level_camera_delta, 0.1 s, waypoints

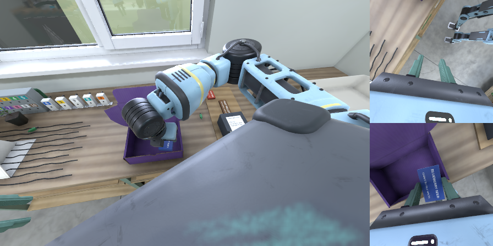R -70 416 236, 12 95 28, 99 -10 -9, 50. L -390 363 8, 21 97 13, 53 0 -85, 40. Base. Head -32 53. Camera 567, 0 80 60, 100 0 0

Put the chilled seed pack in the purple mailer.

R423519514501486507498 L500500500 B500500500 E502500
